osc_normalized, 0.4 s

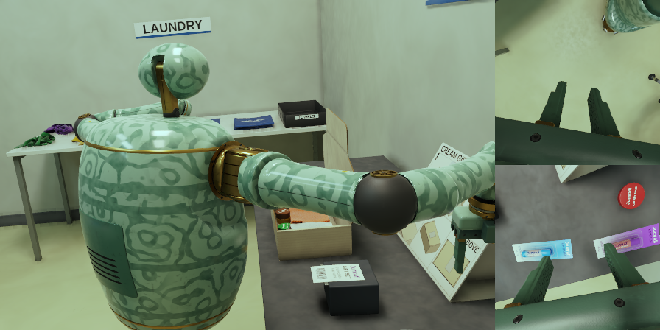R 324 -593 154, 6 9 -99, 64 -76 -3, 68. L 348 353 198, 0 -1 -100, -100 0 0, 30. Base. Camera -579 -891 638, 67 69 -27, 70 -71 -8

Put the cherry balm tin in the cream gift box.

[0.317, -0.243, -0.210, 0.042, -0.068, 0.102, -0.24, 0.000, 0.000, 0.000, 0.000, 0.000, 0.000, 0.46, 0.000, 0.000, 0.000]
